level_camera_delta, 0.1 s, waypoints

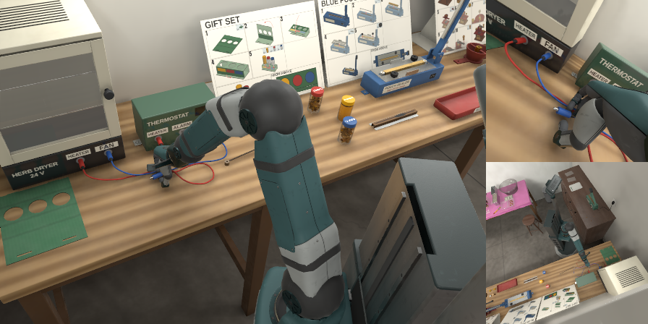R -179 860 791, -19 98 -8, -39 0 92, 14, tips 17 26 106, 18 66 106, 6 44 74. Base. Camera 858, 4 70 71, 100 -6 0

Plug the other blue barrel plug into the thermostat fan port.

R498505505499501500501t500500500i499503503m500500500 B500500500
